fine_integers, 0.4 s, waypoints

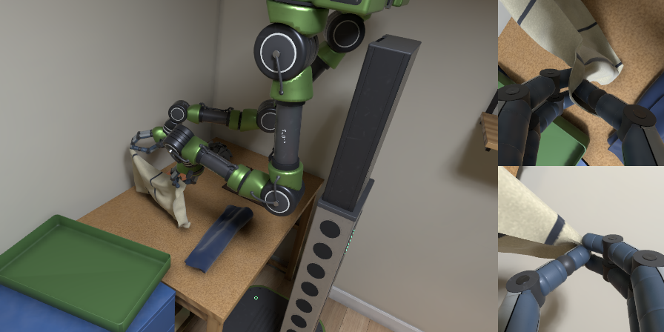R 685 123 256, 69 58 -44, 34 29 90, 0, tips 0 0 143, 12 10 146, -12 10 147. L 412 175 240, 47 -14 -87, -75 -59 -31, 0, tips 0 1 144, 12 -8 145, -12 -6 148. Base. Camera -210 935 939, 37 -77 -52, -86 -50 13
68506,12276,25607,9859,21240,13221,0,0,-22,14334,1151,952,14582,-1152,975,14652,41168,17467,23957,-26086,13764,-7564,0,0,147,14423,1151,-802,14467,-1152,-627,14763,0,0,0

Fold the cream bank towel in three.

69394,11072,27383,9675,21436,13331,0,0,1778,13234,1152,-657,13779,-1152,-880,13788,41552,14318,26459,-28674,11568,-7408,0,0,-1900,13170,1151,487,13890,-1152,1410,13680,8,-8,-1
